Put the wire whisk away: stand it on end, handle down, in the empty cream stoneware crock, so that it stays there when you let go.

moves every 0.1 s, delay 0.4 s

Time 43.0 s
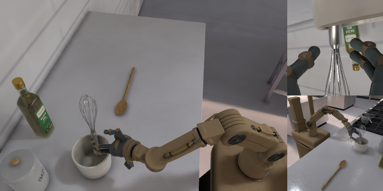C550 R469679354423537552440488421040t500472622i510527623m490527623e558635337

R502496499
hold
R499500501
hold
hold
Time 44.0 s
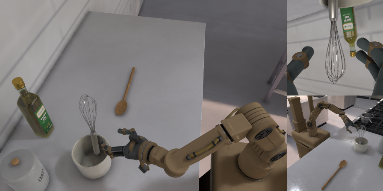C550 R479669347423537552440488421056t500464622i510534623m490534623e568628336

hold
hold
hold
hold
hold
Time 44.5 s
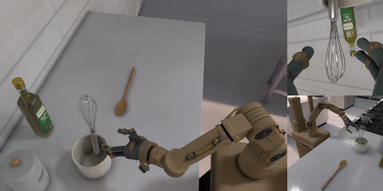C550 R479669347423537552440488421056t500464622i510534623m490534623e568628336

done
